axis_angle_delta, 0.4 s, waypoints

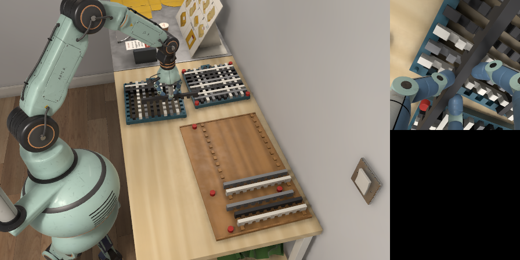R -154 -521 87, -1 0 -100, 69 -72 0, 27, tips 0 -9 146, 24 15 146, -24 15 147. Base. Camera -852 399 1073, 37 -59 -72, -85 -53 0

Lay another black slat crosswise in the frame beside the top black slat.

position: 9.3 -2.7 -0.5; rotation: -0.05 -0.49 -0.87 1.0; gripper: 1.2; thumb: 0.0 0.9 -0.5; index: -0.4 -0.6 -0.2; middle: 0.4 -0.7 -0.2
base: 0.0 0.0 0.0
